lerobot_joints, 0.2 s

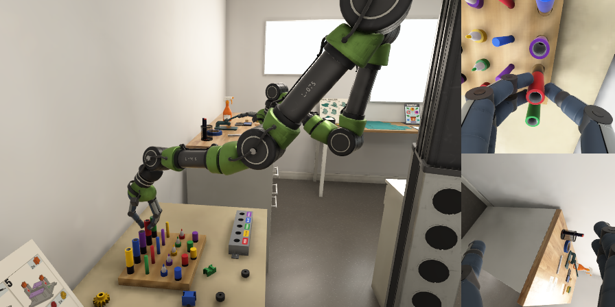R joints 18 3 121 0 -107 0, 569 -374 320, 80 -25 -55, 52 -16 84, 126, tips 0 -75 146, 12 74 147, -12 74 147. L joints -3 30 53 -17 -49 -151, 691 212 100, -5 -2 -100, 95 32 -6, 12, tips 0 15 145, 12 -14 147, -12 -14 147. Torso joints 755. Base. Camera 73 889 594, 40 -87 -28, -91 -42 0
{"right_j1.pos": 17.6, "right_j2.pos": 2.6, "right_j3.pos": 121.1, "right_j4.pos": 0.2, "right_j5.pos": -106.5, "right_j6.pos": -0.2, "right_grip.pos": 100, "right_thumb_x.pos": 0.0, "right_thumb_y.pos": -74.9, "right_thumb_z.pos": 145.6, "right_index_x.pos": 11.5, "right_index_y.pos": 73.7, "right_index_z.pos": 146.7, "right_middle_x.pos": -11.5, "right_middle_y.pos": 73.7, "right_middle_z.pos": 146.7, "left_j1.pos": -2.7, "left_j2.pos": 29.6, "left_j3.pos": 53.0, "left_j4.pos": -16.6, "left_j5.pos": -48.8, "left_j6.pos": -151.3, "left_grip.pos": 10, "left_thumb_x.pos": 0.0, "left_thumb_y.pos": 15.1, "left_thumb_z.pos": 145.4, "left_index_x.pos": 11.5, "left_index_y.pos": -14.0, "left_index_z.pos": 146.5, "left_middle_x.pos": -11.5, "left_middle_y.pos": -14.0, "left_middle_z.pos": 146.5, "t1.pos": 754.8, "forward.pos": 0.0, "left.pos": 0.0, "turn_left.pos": 0.0}

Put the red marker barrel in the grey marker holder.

{"right_j1.pos": 17.6, "right_j2.pos": 2.5, "right_j3.pos": 121.2, "right_j4.pos": 0.2, "right_j5.pos": -106.5, "right_j6.pos": -0.2, "right_grip.pos": 100, "right_thumb_x.pos": 0.0, "right_thumb_y.pos": -74.8, "right_thumb_z.pos": 145.6, "right_index_x.pos": 11.5, "right_index_y.pos": 73.6, "right_index_z.pos": 146.8, "right_middle_x.pos": -11.5, "right_middle_y.pos": 73.6, "right_middle_z.pos": 146.8, "left_j1.pos": -2.9, "left_j2.pos": 26.9, "left_j3.pos": 67.3, "left_j4.pos": -14.6, "left_j5.pos": -59.9, "left_j6.pos": -154.8, "left_grip.pos": 0, "left_thumb_x.pos": 0.0, "left_thumb_y.pos": 13.4, "left_thumb_z.pos": 144.8, "left_index_x.pos": 11.5, "left_index_y.pos": -12.3, "left_index_z.pos": 146.3, "left_middle_x.pos": -11.5, "left_middle_y.pos": -12.3, "left_middle_z.pos": 146.3, "t1.pos": 754.8, "forward.pos": 0.0, "left.pos": 0.0, "turn_left.pos": 0.0}
